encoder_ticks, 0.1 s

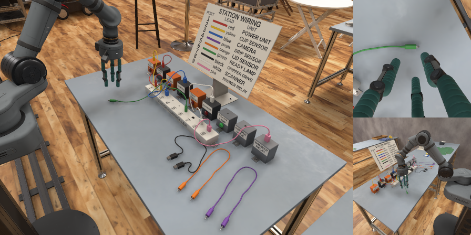R joints -37 22 31 105 -7 56 -98, 509 216 102, -10 8 -99, -99 -6 9, 45. Torso joints 754. Base. Camera 180 -791 694, 45 65 -62, 82 -57 0
1625,2294,2404,3242,1968,2689,928,45,754,0,0,2048

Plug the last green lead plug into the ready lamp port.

1625,2297,2409,3250,1974,2673,927,45,754,0,0,2048
